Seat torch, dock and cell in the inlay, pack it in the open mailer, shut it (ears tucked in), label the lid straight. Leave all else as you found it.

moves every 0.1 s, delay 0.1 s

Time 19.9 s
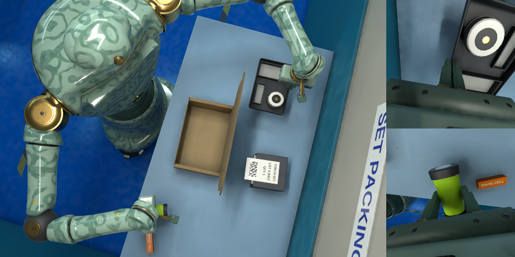C579 R459794232500600500509500400044e387745226 L579789347501600500403501525002e546739415

L483492547
L477492544
L471492541
L467492539
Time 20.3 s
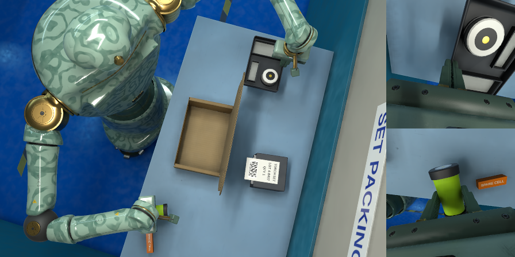C579 R459794232500600500509500400044e387745226 L571786366501600500403501525002e538736433

L463492538
L461492537
L461492537
L464493534
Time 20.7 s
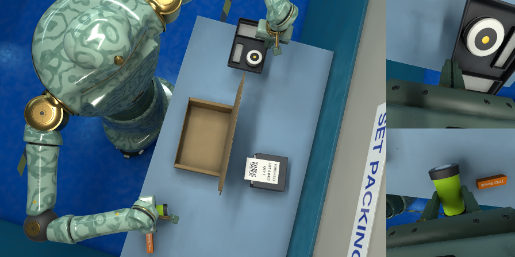C579 R459794232500600500509500400044e387745226 L556783382501600500403501525002e524732450

L476495522
hold
hold
L500500500
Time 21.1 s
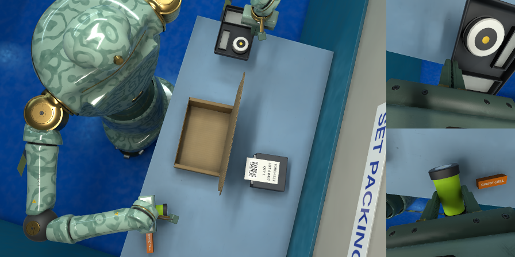C579 R459794232500600500509500400044e387745226 L548781389500600500403500525002e517731455

hold
B499494499
B496484497
B493473495
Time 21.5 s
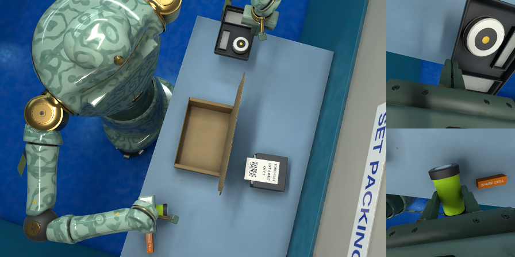C579 R458794232500600500509500400044e384745224 L547782389500600500403500525002e515731453

B490464493
B488457491
B487451490
B487448490
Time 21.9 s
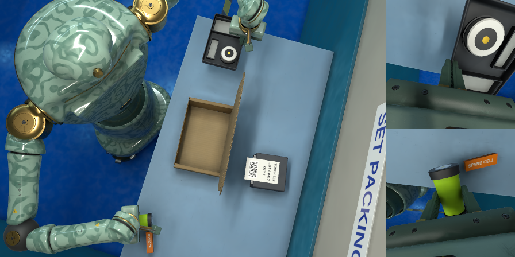C579 R441794222500600500506500400044e365745215 L533781377500600500404500528002e502731441

B487448490
B487451490
B488456491
B490463492
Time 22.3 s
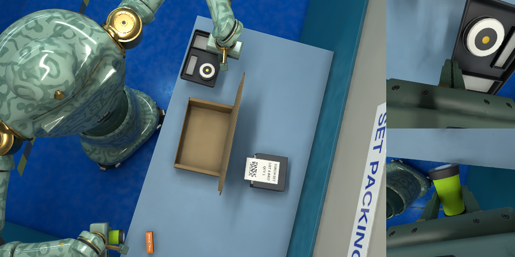C579 R417794209500600500503500400044e342745205 L515781361500600500405500530002e486731427

B493473494
B496483497
hold
hold
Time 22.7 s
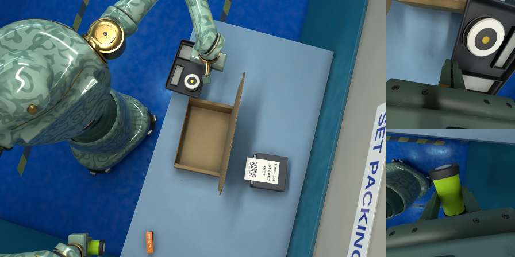C579 R406794203500600500502500400044e333745202 L505781354501600500405500532002e479731421

hold
hold
hold
L496497478500495500500
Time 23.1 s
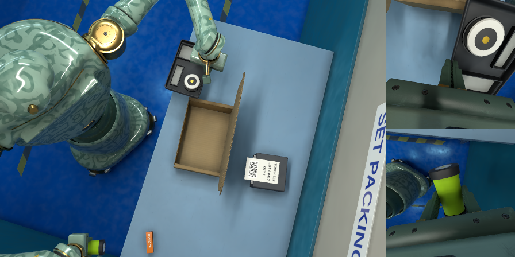C579 R406794203500600500502500400044e334745202 L506781354500600500405500532002e480731422

L493495456500490500500
L491494445500488501500
L491494446499487501500
L491493447499487500500
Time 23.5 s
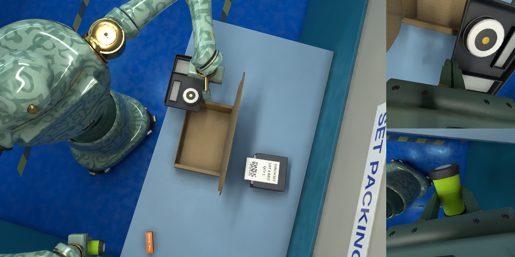C579 R406794203500600500502500400044e334745202 L503780336500600501402500518002e495735405

L491493447499487500500
L491495446500487500500e524502445
L491497446500487500500
L492500447499488500500
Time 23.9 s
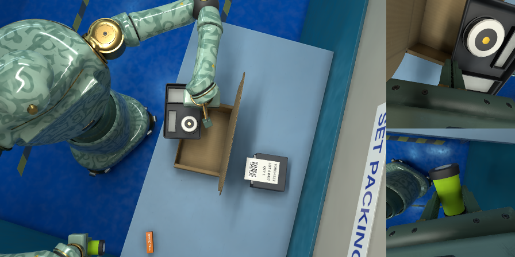C579 R407794203500600500502500400044e334744202 L499778314500600501400500499002e505737381

L491504447499488500500
L491505447499487500500
L492506447499487500500
L492506447498487500500
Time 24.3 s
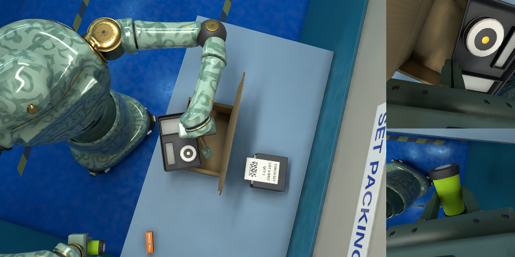C579 R406794203500600500502500400044e334744202 L495779291500600501402500481002e508737358

L492506447499487500500
L492506447499487500500
L492507447499487500500
L492508447498487500500
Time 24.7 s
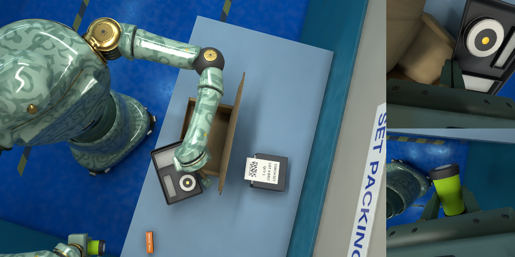C579 R406794203500600500502500400044e334744202 L492782268500600502407500463002e503737335

L493510449498487499500e480508454
L494519459499488499500
L496529471499489500500
L499536484498492500500
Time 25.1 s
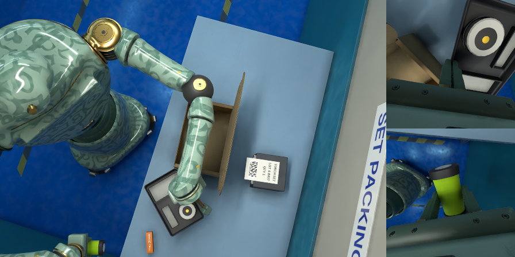C579 R406794203500600500502500400044e334745202 L488789249500600502416501446002e495741319

L501538493498495500500
L501535499
L501529501
L501520501
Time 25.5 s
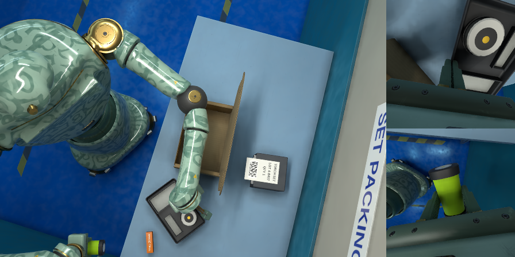C579 R406794203500600500502500400044e334745202 L488804245499600500419500441002e493750318

L501513501
L500506501
L500502501
hold
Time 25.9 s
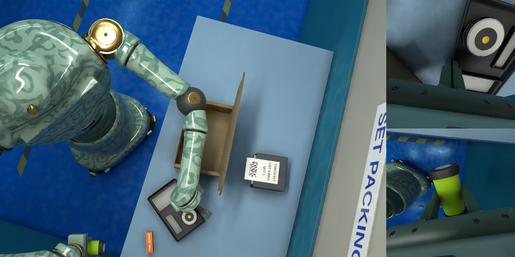C579 R406794203500600500502500400044e334745202 L488809245499600500419500441002e492752318

hold
L500499500
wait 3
L499499501500500500510
hold
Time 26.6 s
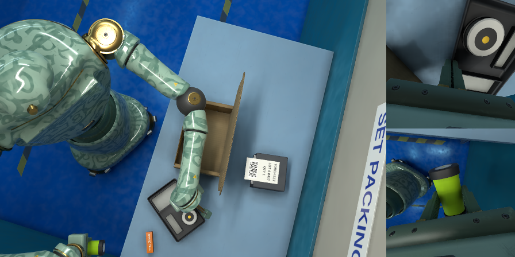C579 R406794203500600500502500400044e334745202 L488809245499600500419500441012e492752318

hold
hold
L500493500
L500477501
L500464504500500499500
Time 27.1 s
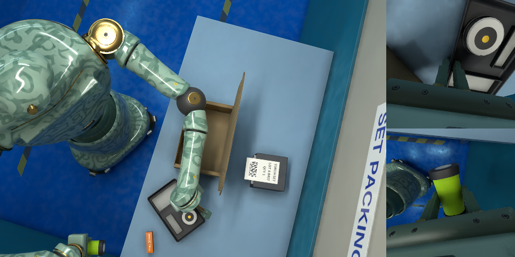C579 R406794203500600500502500400044e334745202 L488807245499600500419500441012e493750318

L501460512500501499500
L501463522500503500500
L502468535500505500500
L502474545501506500500
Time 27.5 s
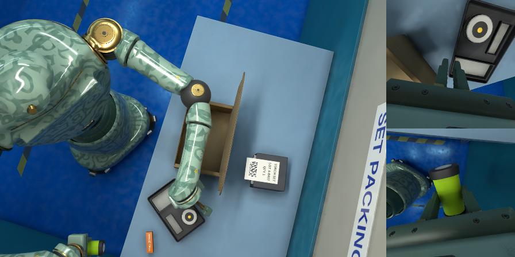C579 R406794203500600500502500400044e334745202 L488791252500600499417500444012e499741326

L502481550501506501500
L502488551501506501536
L502497552501506501500
L501502545501505501500
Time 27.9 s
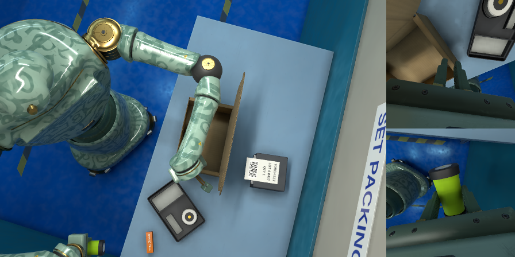C579 R406794203500600500502500400044e334745202 L490784272501600499413500451044e506737345

L500502526
L500501508501501500500
hold
hold
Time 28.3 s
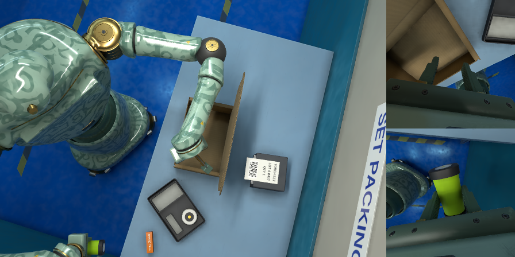C579 R406794203500600500502500400044e334745202 L490785281500600500411500454048e507738351

hold
hold
hold
B500500502
B499499510
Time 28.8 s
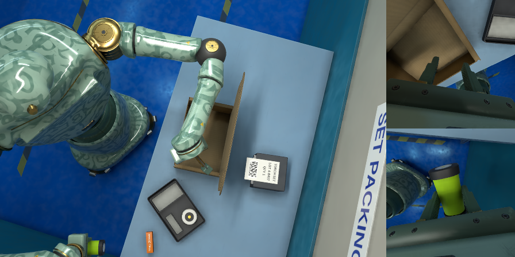C579 R406794203500600500502500400044e334745202 L490785281500600500411500454048e507738351

B499498523
B498496537
B497495549
B497494559
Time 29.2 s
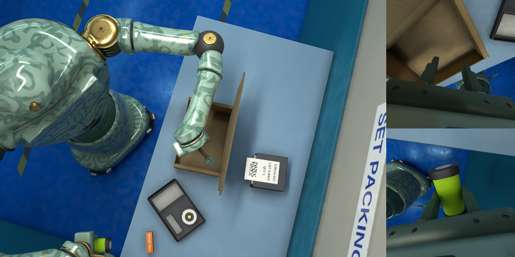C579 R416794206500600500510500400044e346745199 L493785291500600500415500447048e503738365

B497494567
B496493573
B495493577
B496493577
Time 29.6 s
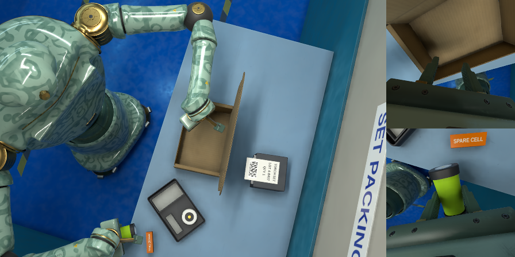C579 R439794218500600500530500405044e373745196 L497785316500600500427500431048e492738392

B496493574
B496493569
B497494562
B497495552
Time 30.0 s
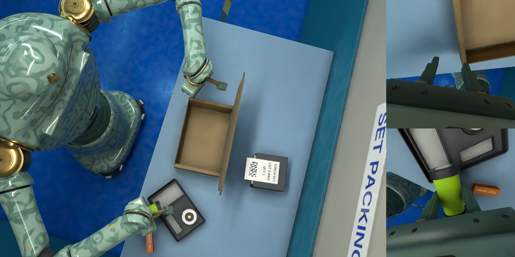C579 R459794235500600500549500413044e399745199 L496785344500600500444500417048e475738415

B498496540
L499499500 B498497528
B499499514
hold
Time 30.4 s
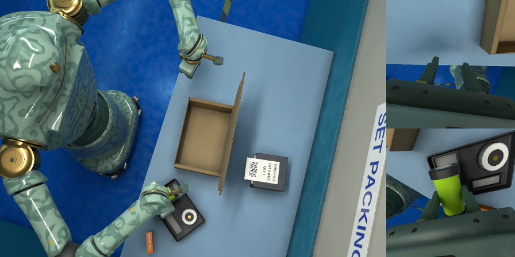C579 R468794245500600500559500419044e410745202 L493785357500600500453500412048e466737424

hold
R501506500499500502500
R503512499498500503500
R504514499497500504500
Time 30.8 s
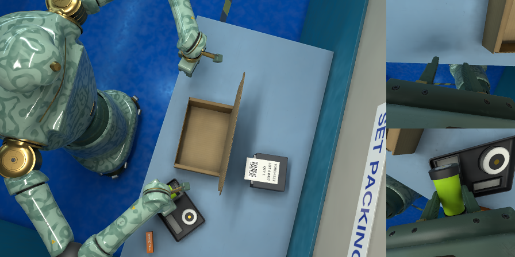C579 R469796245498600499559500419044e411745203 L493785357500600500453500412048e467737424

R503514500497500504500
R501512500498500502500
R500509500
R501505501
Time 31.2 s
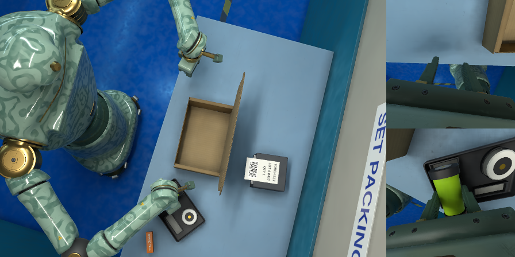C579 R470802245494600496559500419044e414747205 L493785357500600500453500412048e467737424

R502503502
R502503502502500497500
R500505501504500495500
R498506499503500495500
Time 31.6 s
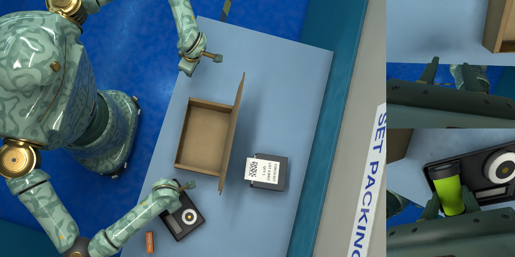C579 R471804245497600498559500419044e412749205 L493785357500600500453500412048e467737424

R498506499
R499504500
hold
hold
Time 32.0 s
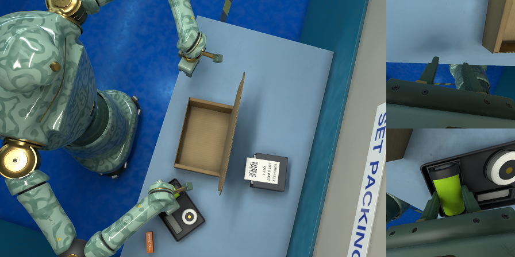C579 R470806245500600500559500419044e410750204 L493785357500600500453500412048e467737424

R500500500500500500510
R500500500500500500507
R499498500 L501498500500503500500
R499481500 L508491502500519500500
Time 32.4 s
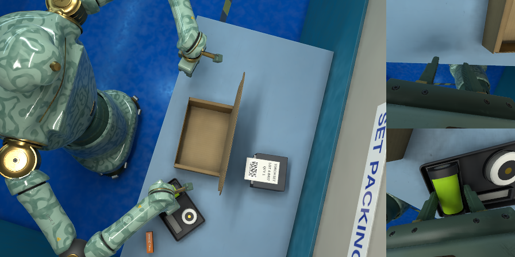C579 R471806245500600500559500419051e411750204 L493785357500600500453500412048e467737424

R499465498500498500500 L515484504500536500500
R495465488500491500500 L518480505500544500500
R490477476500482500500 L519480504500546500500
R485490462500472500500 L519479503500547499500e505503490
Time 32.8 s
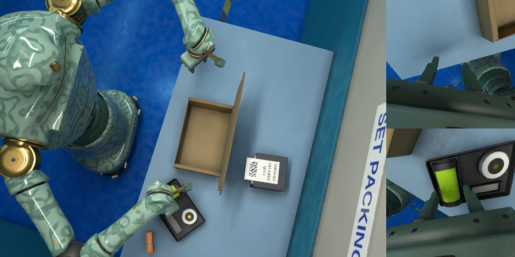C579 R469795242500600500566500425051e407743201 L499778359500600500416500446048e468737422

R481499452500464500500 L519480504500546499500e505504489
R479502448500461501500 L518481504501543499500
R479502448500461501494 L515484504501537500500e504494491
R480503448500461500500 L509490502500522500500e502493496
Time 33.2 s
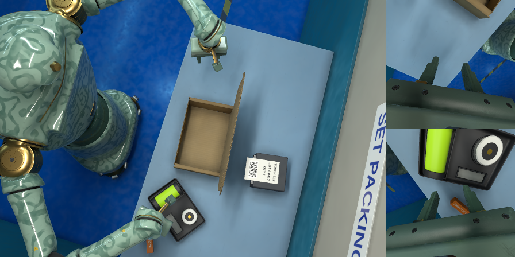C579 R462794224500600500592500460051e395740196 L507771360500600500400500502048e469738418

R481503451500463500500
R487501470500476500500 L499499500500501499500
R495500489 L499500501
hold
